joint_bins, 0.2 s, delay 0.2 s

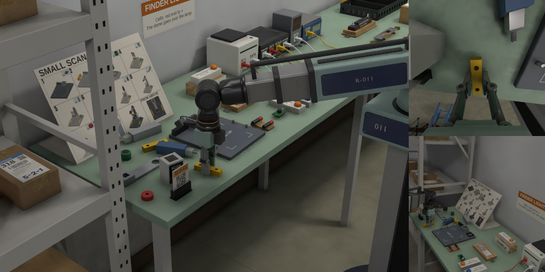R joints 52 80 68 59 0 -80 27, 411 -455 18, 1 0 -100, -98 -20 -1, 19. Torso joints 654. Base. Camera 1519 478 926, -66 -57 -49, -64 76 -1

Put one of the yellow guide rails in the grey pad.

129 133 127 127 128 123 127 1 128 128 128 128
